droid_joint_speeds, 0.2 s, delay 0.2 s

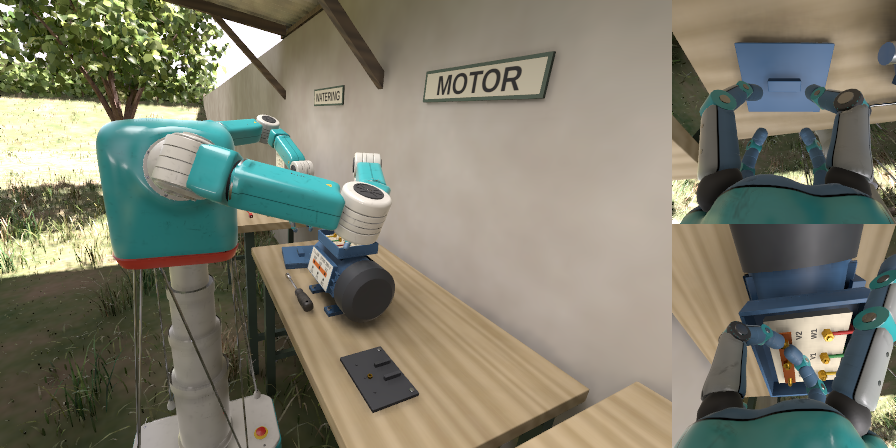R joints 69 36 -56 95 -103 100 117, 465 -125 962, 0 1 -100, -66 75 1, 5, tips 0 -9 111, 98 0 107, 0 10 111, -99 0 106. L joints 86 59 -98 119 -96 65 27, 383 214 895, 1 0 -100, 63 -78 1, 64, tips 0 38 123, 38 0 123, 0 -39 123, -38 0 123. Torso joints 468. Base. Camera 81 -885 1291, 35 88 -32, 93 -36 5

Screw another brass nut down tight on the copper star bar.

[0.01, -0.01, 0.01, -0.04, 0.03, 0.02, 0.30, 1.00, 0.000, 0.000, 0.000, 0.000, 0.000, 0.000, 0.000, 0.000, 0.000, 0.000, 0.000, 0.000, 0.00, 0.00, 0.00, 0.00, 0.00, 0.00, 0.00, 0.50, 0.000, 0.000, 0.000, 0.000, 0.000, 0.000, 0.000, 0.000, 0.000, 0.000, 0.000, 0.000, -0.002, 0.000, 0.000, 0.00]
